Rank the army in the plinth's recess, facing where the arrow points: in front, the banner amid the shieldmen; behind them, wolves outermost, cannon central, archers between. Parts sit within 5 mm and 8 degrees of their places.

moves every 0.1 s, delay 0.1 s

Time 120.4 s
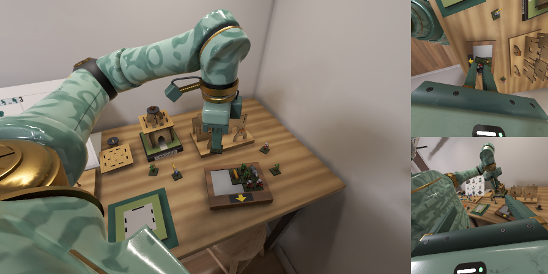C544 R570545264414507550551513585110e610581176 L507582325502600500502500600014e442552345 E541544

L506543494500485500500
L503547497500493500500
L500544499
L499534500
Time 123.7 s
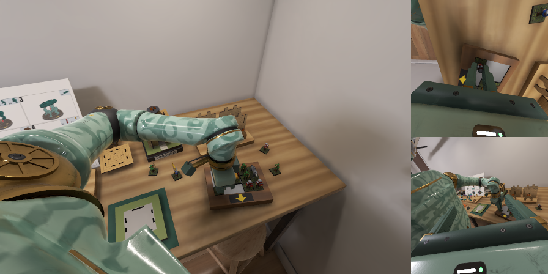C544 R570545264414507550551513585110e610581176 L509622322502600501483499599022e437574338 E541544

hold
hold
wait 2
L500490500
L500480500
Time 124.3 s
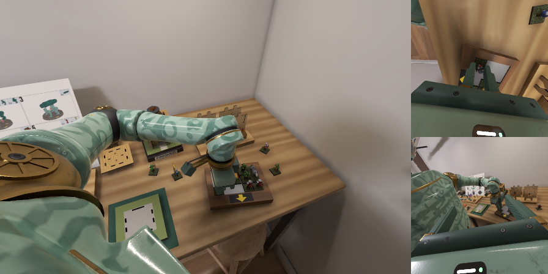C544 R570545264414507550551513585110e610581176 L509621322502600501483499599020e438573338 E541544

L499471500
L499463499499500500507
L500456499
L500453499
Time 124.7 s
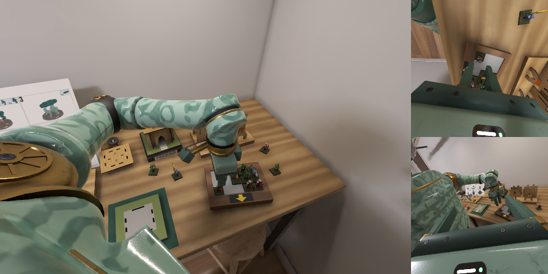C544 R570545264414507550551512585110e610581176 L509605322502600501483500599027e439566342 E541544

L500456499
L498465500
L491480503500505501500
L481493507500511501500
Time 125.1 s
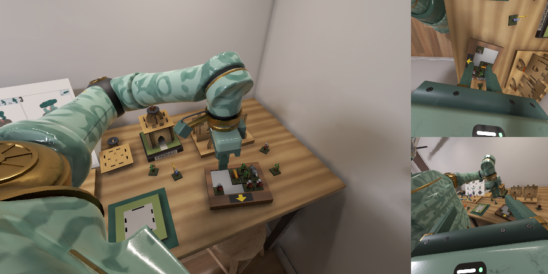C544 R570545264414507550551513585110e610581176 L507590323502600501486500599027e440557344 E541544

L470499511500516500500
L462500513500521500500
L455500515501525501500
L451500517501528501500
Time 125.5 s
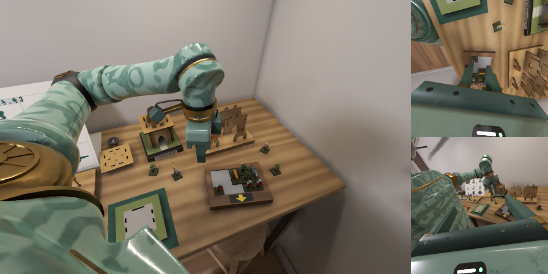C544 R570545264414507550551513585110e610581176 L491590328502600500516499599027e421551339 E541544

L449500518500529501500
L448500518500530501500
L448500518501529501500
L450499518501528502500
